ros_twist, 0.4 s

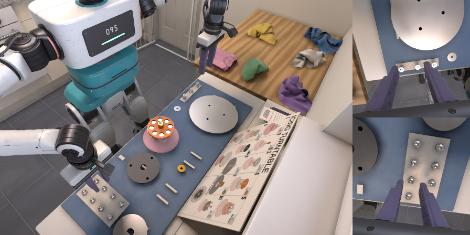R 404 -324 74, 0 0 -100, 5 -100 0, 32. L 380 270 186, 0 0 -100, 5 -100 0, 50. Base. Camera 735 -376 746, -38 49 -78, 76 65 4

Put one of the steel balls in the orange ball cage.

right_twist: {linear: {x: 0.000, y: 0.000, z: -0.041}, angular: {x: 0.00, y: 0.00, z: 0.00}}
right_gripper: {position: 0.032}
left_twist: {linear: {x: 0.000, y: 0.000, z: 0.000}, angular: {x: 0.00, y: 0.00, z: 0.00}}
left_gripper: {position: 0.050}
cmd_vel: {linear: {x: 0.000, y: 0.000}, angular: {z: 0.000}}
